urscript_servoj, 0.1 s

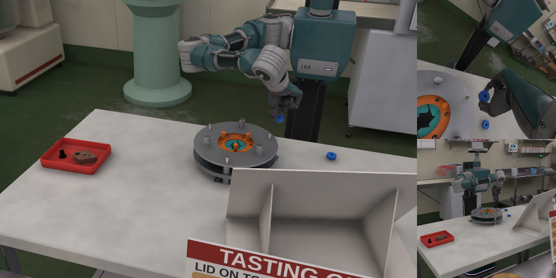R joints 88 35 -76 93 127 -106 -91, 436 -69 151, 0 2 -100, -92 38 0, 15, tips 15 26 124, 15 67 125, 6 45 63, -10 43 56, -22 41 51. Torso joints 633. Base. Camera 1509 13 718, -82 -22 -52, -27 96 2
servoj([1.5295, 0.6172, -1.3237, 1.6204, 2.2133, -1.8469, -1.5860])
rq_move(216)
set_thumb([0.015, 0.026, 0.124])
set_index([0.015, 0.067, 0.125])
set_middle([0.006, 0.045, 0.063])
set_ring([-0.010, 0.043, 0.056])
set_little([-0.022, 0.041, 0.051])
set_torso([0.633])
set_base([0.000, 0.000, 0.0000])

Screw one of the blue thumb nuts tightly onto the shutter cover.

servoj([1.5206, 0.6341, -1.3591, 1.6378, 2.1913, -1.8943, -1.6923])
rq_move(253)
set_thumb([0.017, 0.044, 0.119])
set_index([0.017, 0.050, 0.120])
set_ring([-0.011, 0.043, 0.056])
set_little([-0.021, 0.041, 0.052])
set_torso([0.631])
set_base([0.000, 0.000, 0.0001])
